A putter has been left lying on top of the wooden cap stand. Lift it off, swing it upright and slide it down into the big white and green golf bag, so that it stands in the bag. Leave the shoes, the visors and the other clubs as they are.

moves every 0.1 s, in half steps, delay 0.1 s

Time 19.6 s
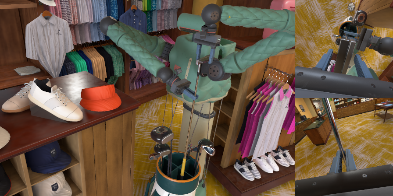C527 R573644538571528436433500426012e448582654 L575597543500600501425500567057e699552566

hold
hold
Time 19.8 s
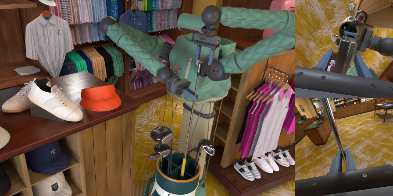C527 R573644538571528436433500426012e448582654 L575598543500600501425500567057e699553565

L501496504498500501460
L501498504498500501460
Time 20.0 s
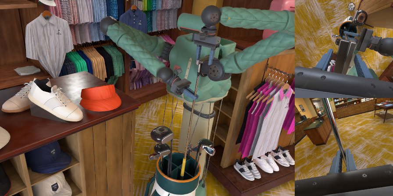C527 R573644538571528436433500426012e448582654 L575598543500600501425500567057e699553565

L501498504500500500460
L501496504500500500460
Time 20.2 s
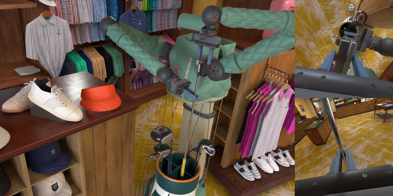C527 R573644538571528436433500426012e448582654 L575598543500600500425500567036e700553565

L499496506500500500490
L499496506500500500490
L499496506500500500490
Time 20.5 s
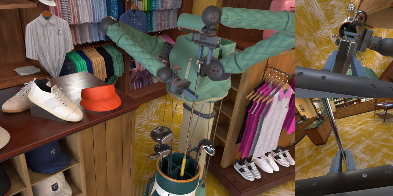C527 R573644538571528436433500426012e448582654 L575598543500600500425500567036e700553565

hold
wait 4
R501496504500500500529
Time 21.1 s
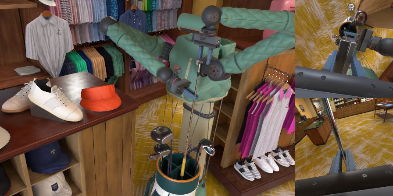C527 R573644538571528436433500426012e448582654 L575598543500600500425500567036e700553565

hold
hold
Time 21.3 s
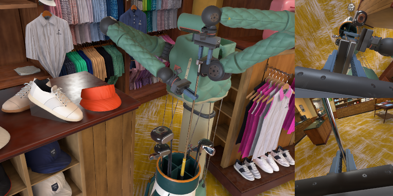C527 R573644538571528436433500426012e448582654 L575598543500600500425500567036e700553565

hold
hold
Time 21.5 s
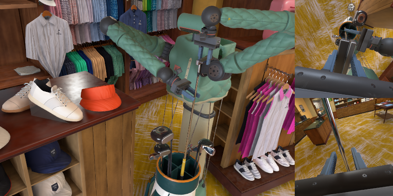C527 R573644538571528436433500426041e448582654 L575598543500600500425500567036e700553565

hold
R498496507 L501496504
R493494511 L499502506
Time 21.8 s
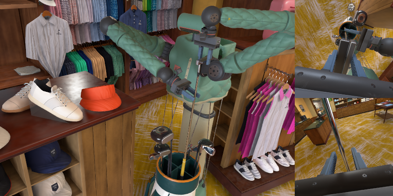C527 R573644538571528436433500426041e448582654 L575598543500600500425500567036e700553565

R483490520 L499518508
R467484535 L498540510500498500500
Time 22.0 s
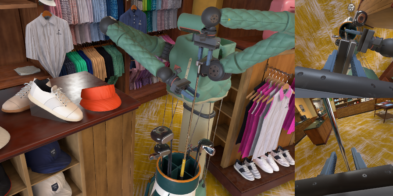C527 R572643539571528436433500426041e447582655 L575600543499600500425500567036e700554565

R450476552 L498562510
R438472563 L496578514500498497500
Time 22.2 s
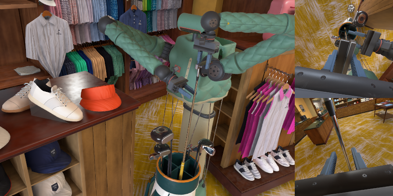C527 R568642542571528436433500426041e444582659 L575606543499600499425500566036e700555564

R429470568 L496590517502496496500
R429470568 L494592515502494496500
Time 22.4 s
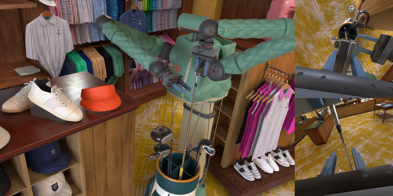C527 R558638551571528436433500426041e435583673 L574618544499600498424501565036e700558561

R429468567 L496596514
R431468568 L497596515502496496500
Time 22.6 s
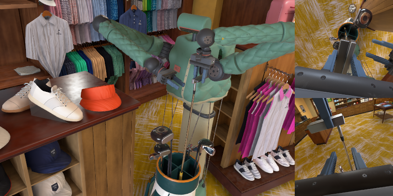C527 R552636556571528436433500426041e432585678 L573626545499600497423501563036e700558560

R439472561 L497594515502494496500
R446476553 L496594517502494496500
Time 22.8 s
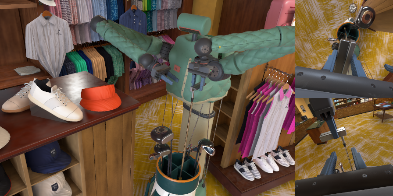C527 R543632564571528435433500426041e424589694 L573640547499600497421502562036e697560555

R461482541 L496594517502494496500
R476488525 L496596517502494496500
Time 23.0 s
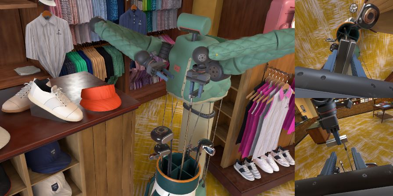C527 R539631568571528436433500426041e423590698 L572649548499600496420502560036e696560554

R492492512 L496592517502494496500
L497592515503494495500
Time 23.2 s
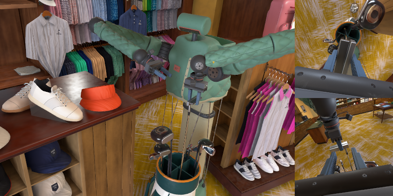C527 R537630570571528436433500426041e421593703 L571662549500600495419502558036e689560549

L496596514503496495500
R501498504 L496596514503496495500
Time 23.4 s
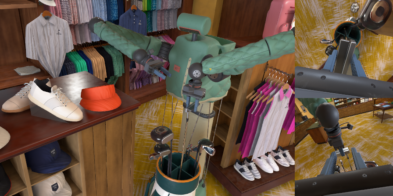C527 R537630570571528436433500426041e421593703 L570673550500600495418503557036e683560545

L496594514502496496500
L497592513502496496500
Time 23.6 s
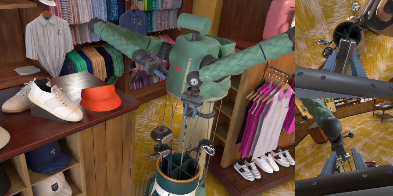C527 R537630570571528436433500426041e421593703 L570682551500600495417503556036e679561543

L499592511
L502594509
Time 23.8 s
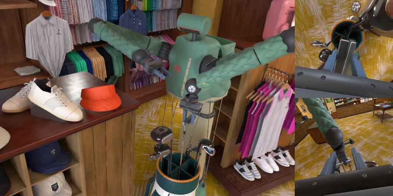C527 R537630570571528436433500426041e421593703 L569693552500600495416503555036e671562538

L502594506
L504594505
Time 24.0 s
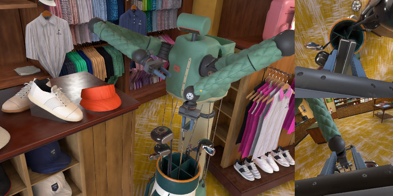C527 R537630570571528436433500426041e421592703 L569706552500600495416503555036e660567530

L504596505503498495500
L501594504
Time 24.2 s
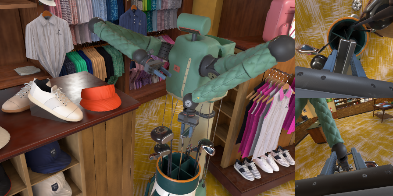C527 R537630570571528436433500426041e421592703 L569715552500600495416503555036e656570527

L502596506
L504594507
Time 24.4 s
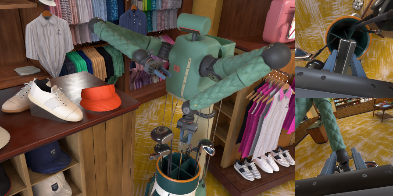C527 R537630570571528436433500426041e421592703 L569726552500600495416503554036e649576521

L504596505
L504594505e428574464
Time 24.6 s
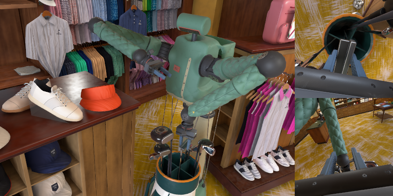C527 R537630570571528436433500426041e421592703 L569737552500600495416503554036e643584516

L504584505
L504570505
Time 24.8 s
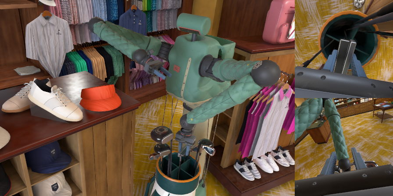C527 R537630570571528436433500426041e421592703 L569750552500600495416503554036e636598510

L503546503
L501522504
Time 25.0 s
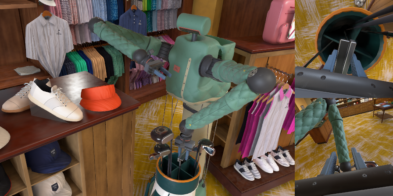C527 R537630570571528436433500426041e421592703 L569755552501600496416503554036e634601509

L501506504
L502498506
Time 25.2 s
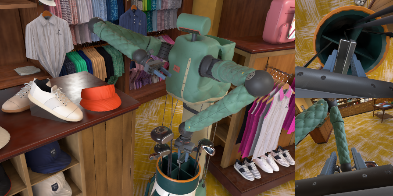C527 R537630570571528436433500426041e421592703 L569758552502600496416504554036e632604508

hold
hold
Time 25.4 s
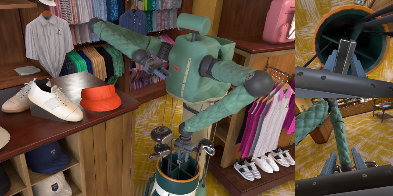C527 R537630570571528436433500426041e421592703 L569758552502600496416504554036e632604508

hold
hold
hold
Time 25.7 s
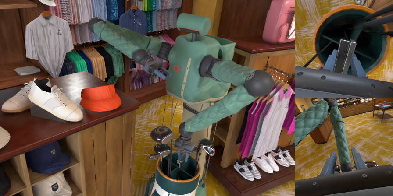C527 R537630570571528436433500426041e421592703 L569758552502600496416504554036e632604508

L501492502
hold
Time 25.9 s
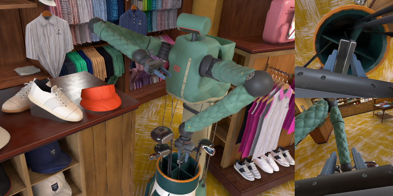C527 R537630570571528436433500426041e421592703 L569758552502600496416504554036e632604508

R503496503
L501494504
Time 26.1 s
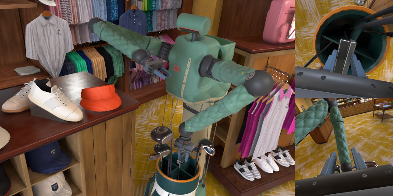C527 R537630570571528436433500426041e421592703 L569757552502600496416504554036e632604508

hold
R501500504
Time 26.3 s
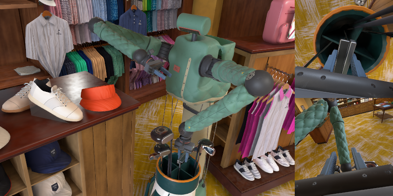C527 R537630570571528436433500426041e421592703 L570757552502600496416504554036e632604508

R499508506e494534492 L500504503e483504501
R499522506e494548492 L501520504e483522501
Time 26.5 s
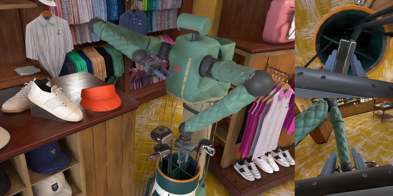C527 R537631570571528436433500426041e421593703 L569758552502600496416504554036e632604508

R501538504e492564491 L501536504e484538500
R500546503e493570488 L501544502e483546498
